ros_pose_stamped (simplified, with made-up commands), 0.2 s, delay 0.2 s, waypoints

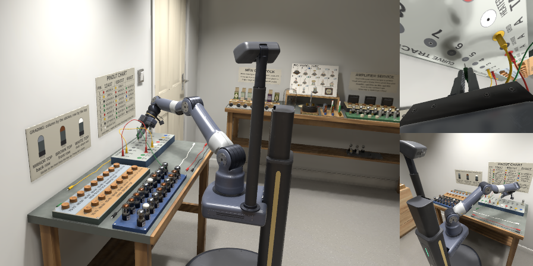R 643 -276 100, 32 54 -78, -86 51 0, 10. Base. Camera -168 1675 767, 21 -93 -29, -97 -23 3
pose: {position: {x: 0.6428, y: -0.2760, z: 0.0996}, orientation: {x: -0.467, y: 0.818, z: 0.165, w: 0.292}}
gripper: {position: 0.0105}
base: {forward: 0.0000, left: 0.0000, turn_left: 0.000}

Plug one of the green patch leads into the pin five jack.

pose: {position: {x: 0.6469, y: -0.2693, z: 0.0863}, orientation: {x: -0.457, y: 0.816, z: 0.175, w: 0.307}}
gripper: {position: 0.0000}
base: {forward: 0.0003, left: 0.0002, turn_left: -0.001}
